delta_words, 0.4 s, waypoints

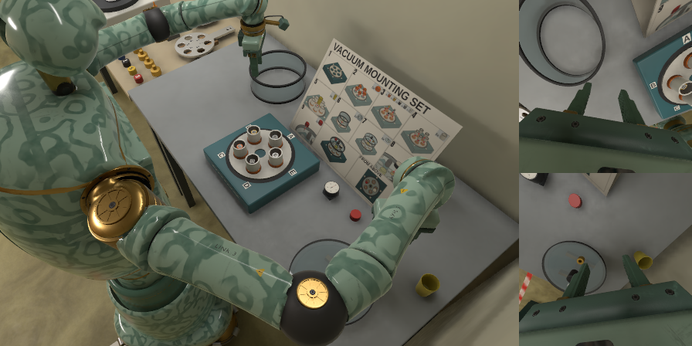R 243 702 324, 0 100 0, 100 0 -9, 60. L -47 676 892, 1 100 1, -17 1 -98, 50. Base. Camera 842, -5 81 58, 100 6 0

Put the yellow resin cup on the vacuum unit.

R right 79 down 31 near 68 tipnear 1 L right 0 B500500500
